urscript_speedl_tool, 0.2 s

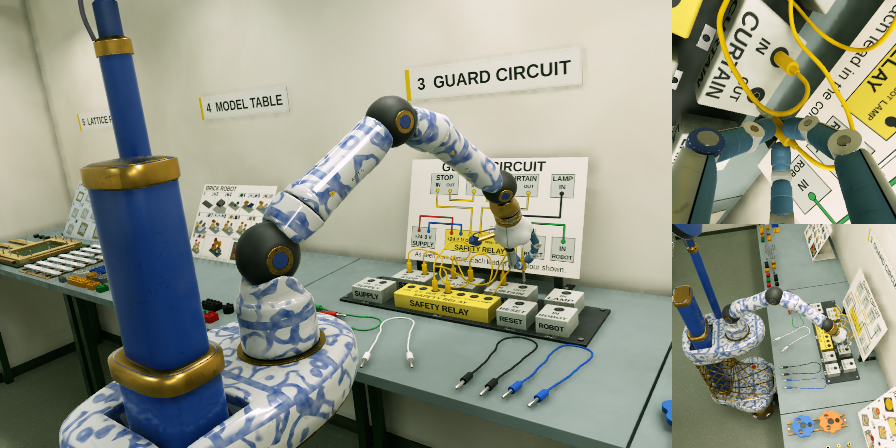R 405 460 1309, 30 84 45, 47 -54 70, 12, tips 0 -17 146, 11 1 146, -14 5 147. Base. Camera 1322, -3 24 97, 99 12 0

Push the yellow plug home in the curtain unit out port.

speedl(in_tool([0.004, -0.004, 0.000, -0.09, 0.00, 0.01]), a=5)
rq_move(255)
set_thumb([0.000, 0.000, 0.000])
set_index([0.000, 0.000, 0.000])
set_middle([0.000, 0.000, 0.000])
set_base([0.000, 0.000, 0.00])
